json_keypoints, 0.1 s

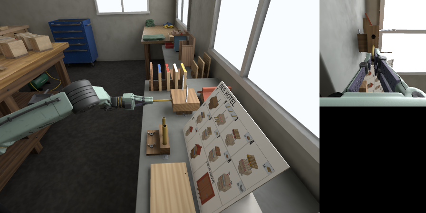R 911 157 75, 88 -47 -1, 1 -1 100, 6. Base. Camera 566 -552 568, 41 72 -56, 86 -51 -2
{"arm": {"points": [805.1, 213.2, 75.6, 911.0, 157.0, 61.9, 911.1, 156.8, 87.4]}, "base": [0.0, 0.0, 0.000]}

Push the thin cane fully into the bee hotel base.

{"arm": {"points": [831.2, 198.5, 75.9, 937.1, 142.1, 64.8, 937.2, 142.0, 84.7]}}
